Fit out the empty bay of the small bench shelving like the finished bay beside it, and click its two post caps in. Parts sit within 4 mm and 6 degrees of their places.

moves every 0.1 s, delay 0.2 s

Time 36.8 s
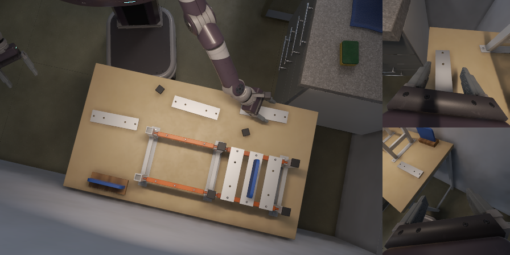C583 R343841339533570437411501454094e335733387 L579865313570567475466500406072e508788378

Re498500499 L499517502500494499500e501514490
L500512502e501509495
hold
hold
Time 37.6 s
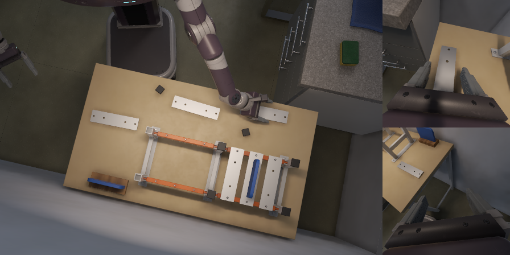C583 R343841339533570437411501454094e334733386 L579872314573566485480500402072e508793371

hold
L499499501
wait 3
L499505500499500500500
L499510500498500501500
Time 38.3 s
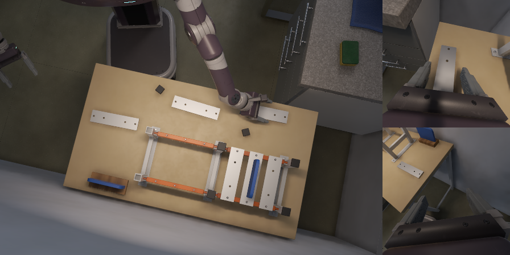C583 R343841339533570437411501454094e334733386 L579872314573566485480501402072e508793371

L499512500e502507498
L500510501e502505497
Le501504498
L500500501
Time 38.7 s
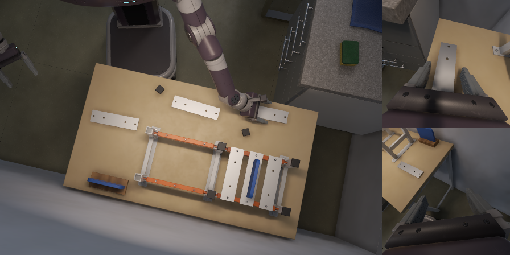C583 R343841339533570437411501454094e334733386 L578876314573567484480499402072e508796371

L499499501499500500460
L499500501499500500460
L500499501500500500460
L500499501500500500490
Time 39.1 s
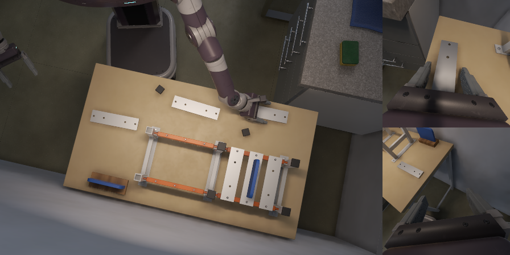C583 R343841339533570437411501454094e335733387 L578877314573567484480498402058e508797371

L500497500500500500490
L500487500500500500490
L500476501
L500472501
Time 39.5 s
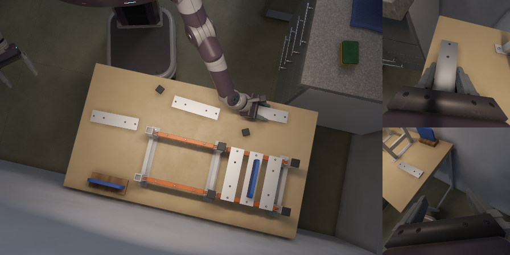C583 R344841339533570437411501454094e335733387 L578877314573567484480499402049e508797371

L500474501
L500484501
hold
hold
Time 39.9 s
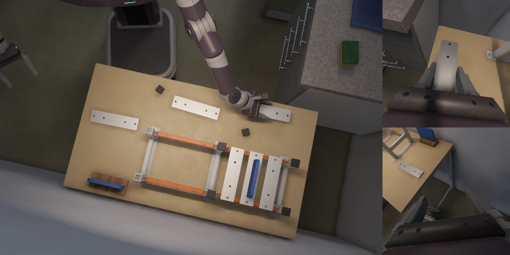C583 R343841339533570437411501454094e335733387 L578866314573567484480498402049e508787371

hold
L492489496500504500500
L484478490500509500500
L477468485500512500500
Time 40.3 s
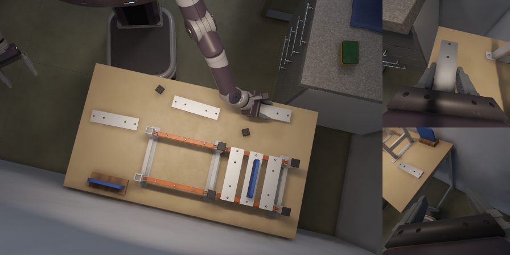C583 R344841339533570437411501454094e335733387 L578866314573567484479499402049e508786371

L471463482500515500500
L468459480500517500500
L467458479500517500500
L468459479500517501500
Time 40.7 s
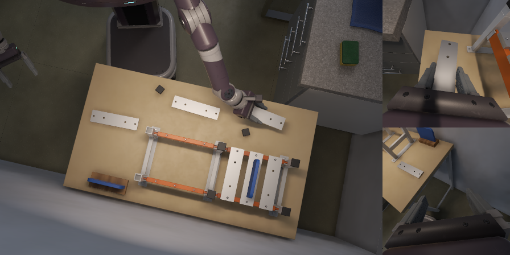C583 R343841339533570437411501454094e335733387 L567852306568566469460499408049e503774373

L468459479500517501500
L467459479500518501500
L465461478500519500500
L464466478500519500500
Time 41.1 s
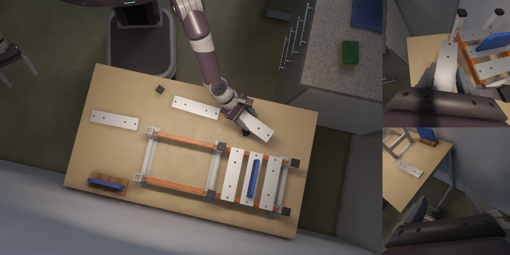C583 R343841339533570437411501454094e335733387 L553835297558567453439498421049e497759376

L463472478500519501500
L463479478500519501500
L463486478500519501500
L463492478500519500500
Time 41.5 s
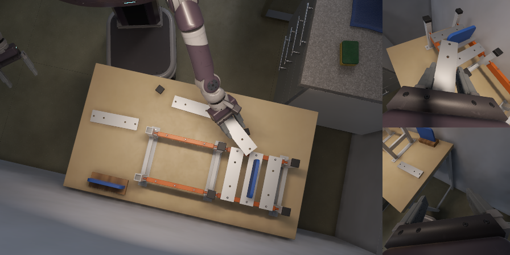C583 R343841339533570437411501454094e335733387 L538821287543567439419499441049e493746377

L463497479499519500500
L462503479499520501500
L462509479500520501500
L462514480500519501500
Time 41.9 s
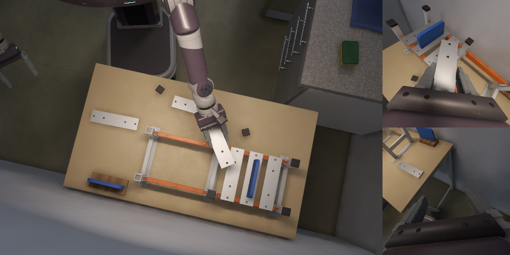C583 R343841339533570437411501454094e335733387 L522819278525567430406499466049e491742374

L463516480499519501500
L462516480499520500500
L463516480499519500500
L464517481500519501500
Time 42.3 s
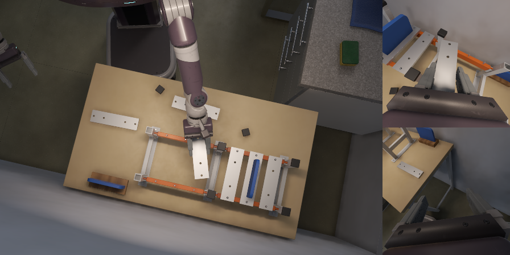C583 R343841339533570437411501454094e335733387 L506826268504567426400498493049e490745367

L466518483500517501500
L478521490499511500500
L490520496499505500500
L497513500
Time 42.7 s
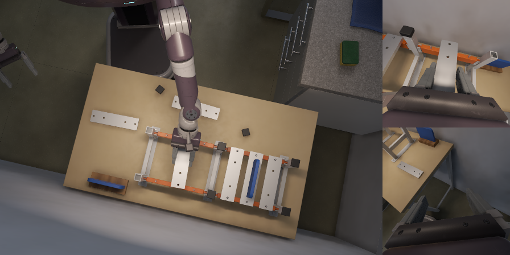C583 R343841339533570437411501454094e335733387 L491834260485567428402498519049e489753359

hold
hold
L500499502500501500500
hold
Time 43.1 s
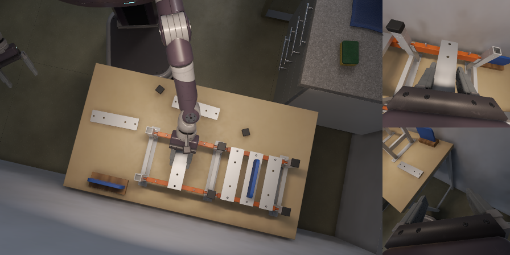C583 R343841339533570437411501454094e335733387 L490839260483567428402498521049e489759357

hold
hold
hold
L501498502
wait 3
L500501502499499500500
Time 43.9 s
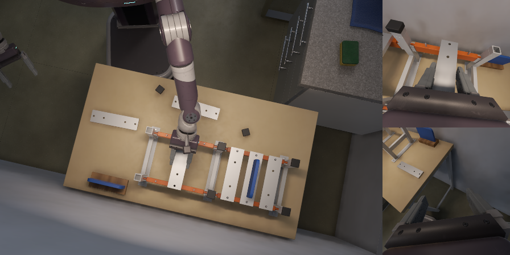C583 R343841339533570437411501454094e335733387 L490839260482567428403498522049e489759357

L500503502499499499500
L500503502499500499500
L500502501
L500503501
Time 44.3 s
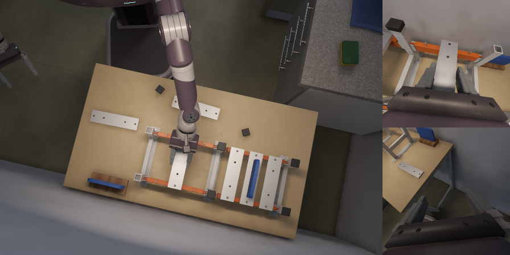C583 R343841339533570437411501454094e335733387 L490840260484567427402499521049e489760357

L500504501
L500505502
L500506502
L501505501
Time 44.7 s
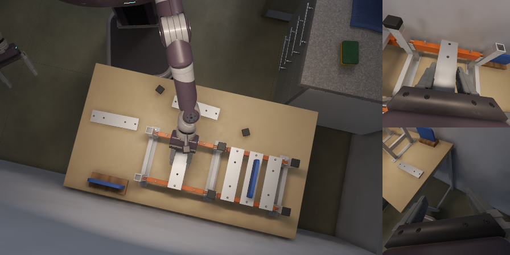C583 R343841339533570437411501454094e335733387 L490842260483566427402499522049e489761357

L501504501
hold
L500500502
hold
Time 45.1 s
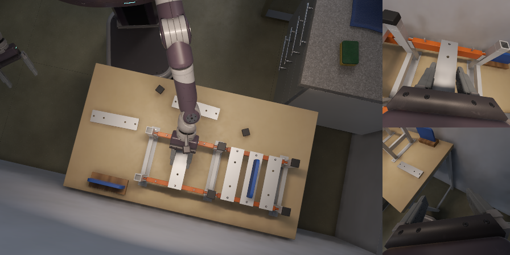C583 R343841339533570437411501454094e335733387 L490844260483566427402499522049e489763356

hold
L500500501500500500510
hold
hold
hold
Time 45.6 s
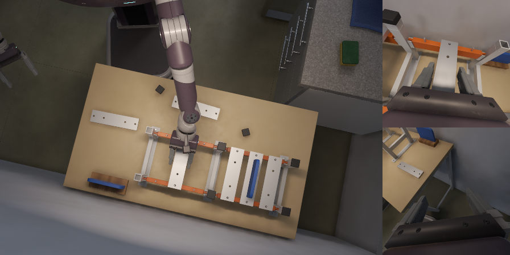C583 R343841339533570437411501454094e335733387 L490844260483566427402499522059e489764356

L501497502
L501486504500499500500
L502476506500496500513
L505478513500490500500
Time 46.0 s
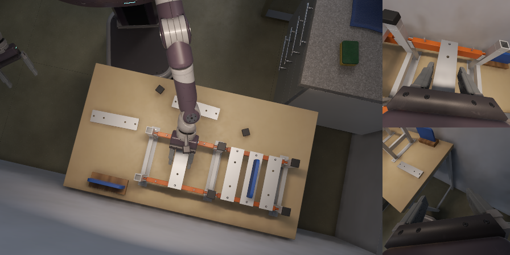C583 R343841339533570437411501454094e335733387 L490844260484566427402499521059e489763356

L508486521500484500500
L509490526501481499500
L509492527502480499500
L509493527502480500500
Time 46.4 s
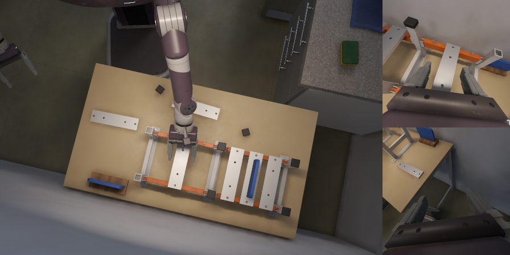C583 R343841339533570437411501454094e335733387 L492835266497566425400499504072e486755362

L509494527501480500500
L509496527501480500500
L510499528501480500500
L510503528501480500500
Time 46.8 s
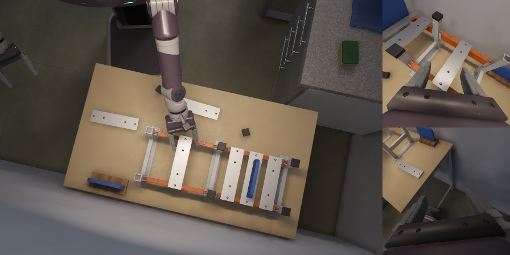C583 R343841339533570437411501454094e335733387 L496833277518567428403499475072e480756376

L510507527501480500500e492507512
L509512527501480500500e492503505
L509517528501480500500e493503501
L509521528501480500500e493504497
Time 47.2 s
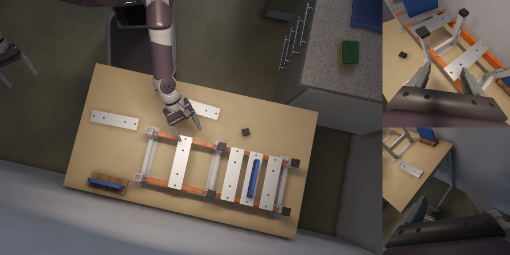C583 R343841339533570437411501454094e335733387 L499835289537569437414499448072e476760385

Re500500499 L509525529501480500500e494505493
Re501500500 L509528529501480500500e494508490
Re502500500 L508531529501480500500e495510487
Re502500500 L507532529500481500500e495512485
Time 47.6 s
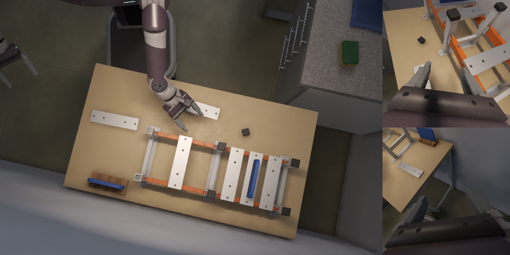C583 R343841339533570437411501454094e334733386 L503845301553570452434499425072e473762384

L507533529500481500500e496515485
L507533528500481501500e497518486
L506532526500483501500
L505530519501488500500
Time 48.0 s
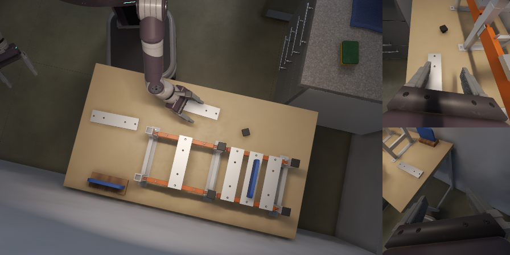C583 R343841339533570437411501454094e335733387 L506859313564570469458499409072e471767379

L502524509501494500500
L501514504
hold
hold
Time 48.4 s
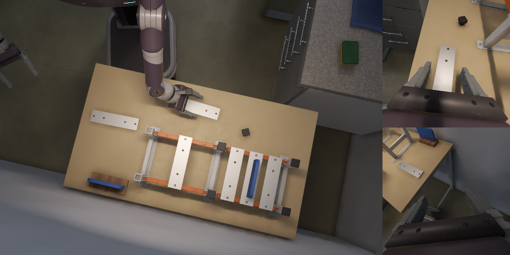C583 R343841339533570437411501454094e335733387 L507871319568571480472500404072e470776374

hold
L501506500499500502500
L501513499
L501514500499501502500
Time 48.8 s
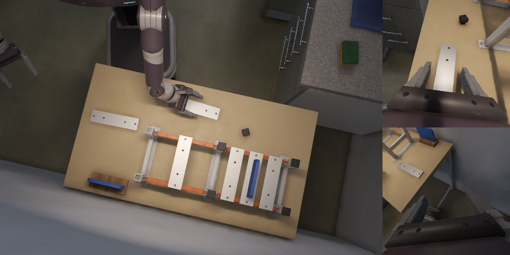C583 R343841339533570437411501454094e335733387 L507872319568571480472499404072e470777374

L500511500
L500506501
L500502501500500500500
hold
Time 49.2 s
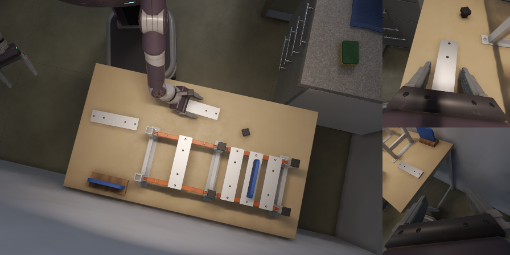C583 R343841339533570437411501454094e335733387 L507878319566572479471498404072e471781374

L501499501500500500460
L501499501500500500460
L501499501500500500460
L500499501500500500460
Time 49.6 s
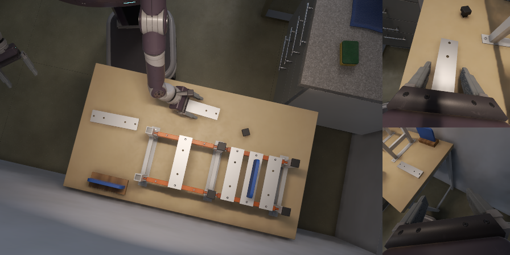C583 R343841339533570437411501454094e335733387 L507878319566572479471498404058e471782373

L500497501500500500490
L501487501500500500490
L501477501500500500490
L500473501
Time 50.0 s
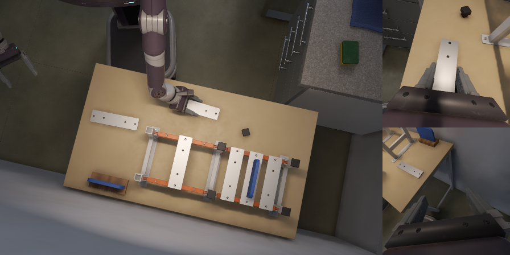C583 R343841339533570437411501454094e335733387 L507877319566572479471498404049e471781373

L500475501
L501485500
L501495500
hold
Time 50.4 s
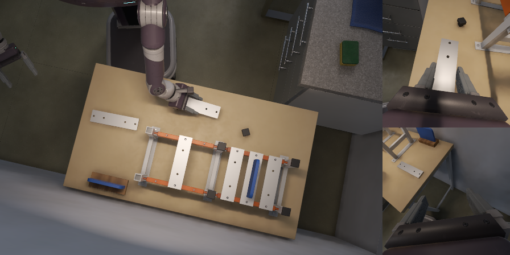C583 R343841339533570437411501454094e335733387 L507867319566572479471498404049e471773376

hold
L499492498499504500500
L497484494499509500500
L495476491500514500500
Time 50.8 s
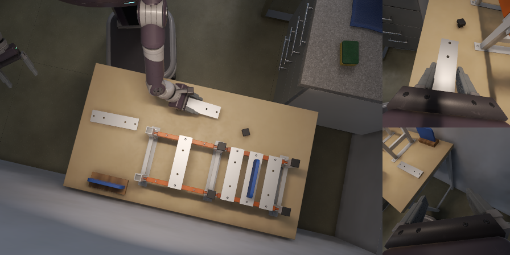C583 R343841339533570437411501454094e335733387 L507866319566572479471498404049e471772376

L494472489500517500500
Re501500500 L494470489500518501500e504472511
Re502500500 L494470489500518501500e504470509
Re502500500 L493469488501518500500e504472509
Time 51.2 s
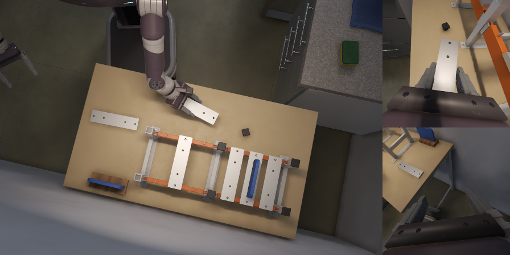C583 R343841339533570437411501454094e335733387 L505856314559572464450498413049e472764380

L492470488500519500500
L492471487500519500500
L491473486500519500500
L489476483500518501500
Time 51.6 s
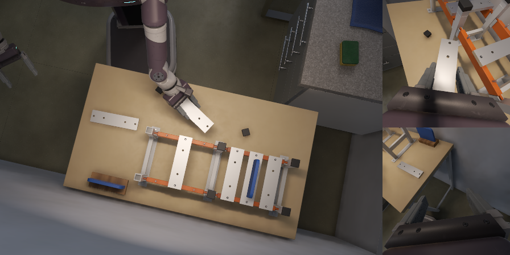C583 R343841339534570437411501454094e335733387 L501843309547572449428498431049e473752385

L488480480500518501500
L486484477500519501500
L484488475500519500500
L482491473500519500500
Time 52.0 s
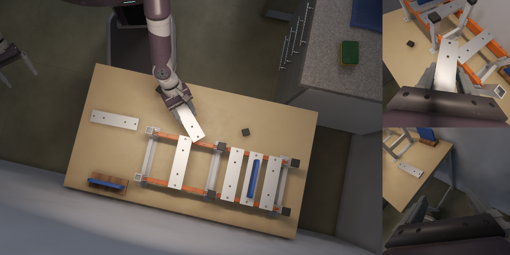C583 R343841339533570437411501454094e335733387 L496834300531573439412498453049e475745387

L480494470500519501500
L479497467499519501500
L478500465499519501500
L476502464499519501500
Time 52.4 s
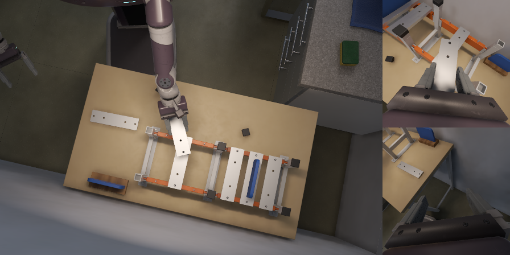C583 R343841339533570437411501454094e335733387 L488831288512573433402498480049e477743381

L476503463500518501500
L476504464500518501500
L478507468499517501500
L486513478499511501500
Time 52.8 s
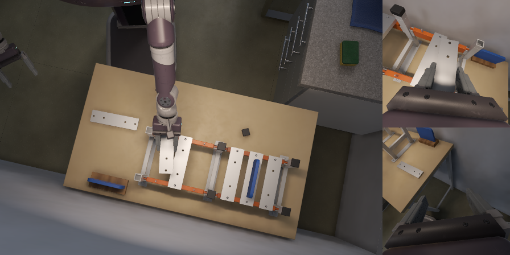C583 R343841339533570437411501454094e335733387 L477832272493574433400498508049e478745367

L494516490499505501500
L499511498
hold
L501500501
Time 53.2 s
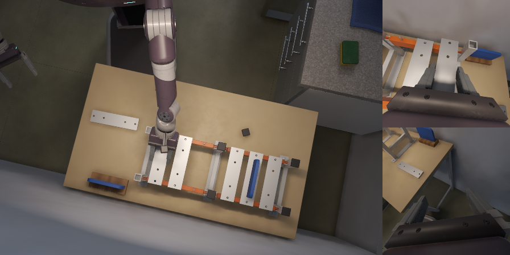C583 R343841339533570437411501454094e335733387 L472838264483573434403497523049e479753358

hold
hold
L500502501498500499500
L500504501497500498500
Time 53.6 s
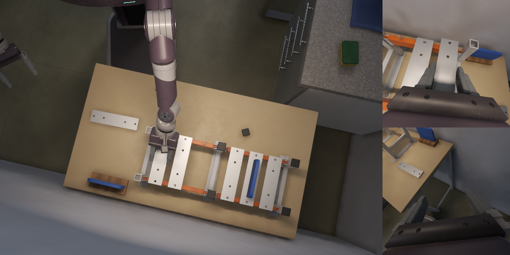C583 R343841339533570437411501454094e335733387 L472839264483573434403497522049e479755358

L500504501
L501502501
L501503501
L501504501
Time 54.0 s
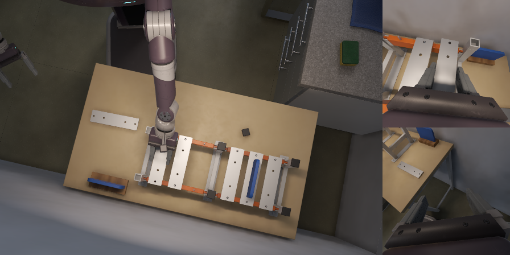C583 R343841339533570437411501454094e335733387 L472841263484572432403499522049e478757358

L501505502
L501506502
L501505501
L501504501
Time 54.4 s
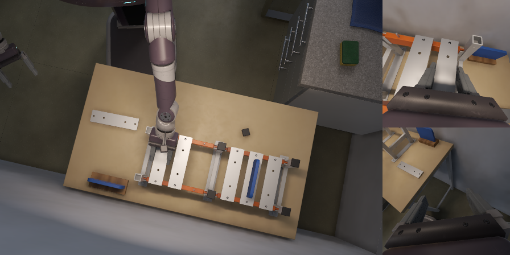C583 R343841339533570437411501454094e335733387 L472843263484572432403499522049e478759358

hold
hold
R513503496500496500478 L500502501500500500510
R526507490501492500500 L500500501
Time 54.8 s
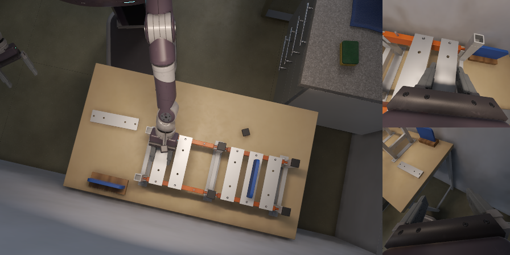C583 R343841339533570437411501454094e335733387 L472844263484572432402499522049e478761358

R538511485501489501500 L501490501
R546513483501486501500 L501476501
R550514483501484501500e522512466 L501464502e500487501
R550514483501484501500 L501456502
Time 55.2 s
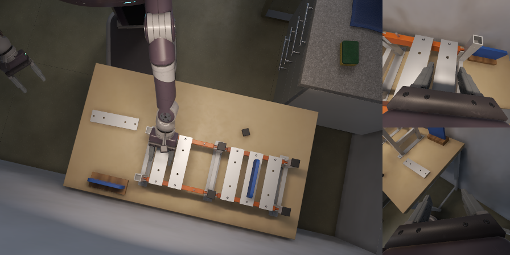C583 R355845334541571443418501443072e339736381 L472842263484572432402499522059e478760358

R550515482501484501500 L501452503
R550515481500484501500 L501454502
R550515481500484501500 L501464501
R550514482501485501500 L501475501
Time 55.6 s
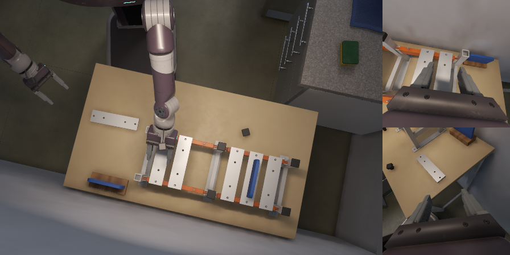C583 R377852326552573456434501425072e351741368 L472823264484571432402500522059e478748362

R550514482501485501500 L500487502
R550515482500484501500 L500495502
R549515481500484501500
R548514481500484501500
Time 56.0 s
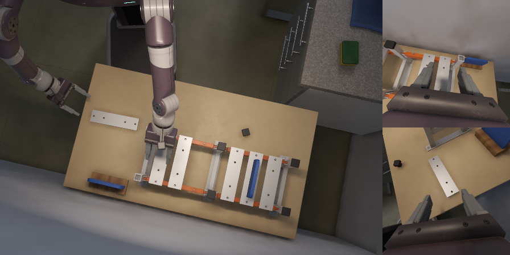C583 R398859318559575470453502412072e365749358 L472815264484572432402499522059e478740364

R547514482500485501500
R543515484500486501500
R529518489500491500500
R514519495499496500500
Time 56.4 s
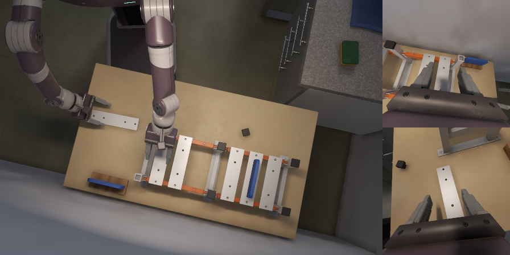C583 R419866310563576486475502403072e379759351 L472815263484572432402499522059e478740364

R503512499499499500500
hold
hold
R500499501
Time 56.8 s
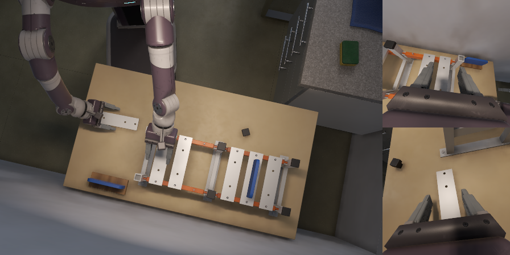C583 R425873308564577490482502402072e385768349 L472815263484572432402499522059e478740364

hold
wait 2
R499499501
hold
hold
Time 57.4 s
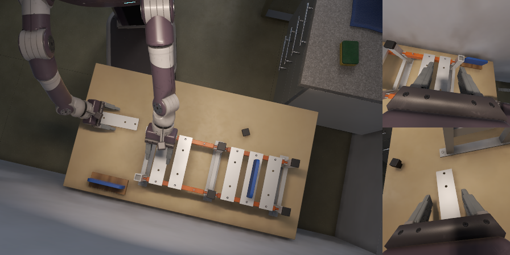C583 R425873308564576489481502402072e385768348 L472815264484572432402499522059e478740364

hold
R500506500
R500511500499500500500
R500513500
R500510500
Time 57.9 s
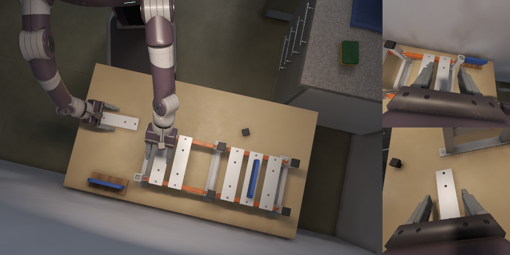C583 R425874308564576489481502402072e384769348 L472815264484572432402499522059e478740364

R500505501
hold
hold
R500499501500500500460
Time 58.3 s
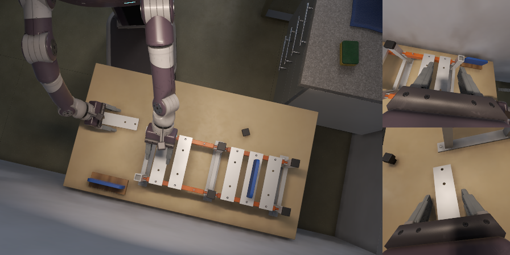C583 R425878307564576489481501402072e385773348 L472815263484572432402499522059e478740364

R500499501500500500460
R500499501500500500460
R500499501500500500490
R500497501500500500490
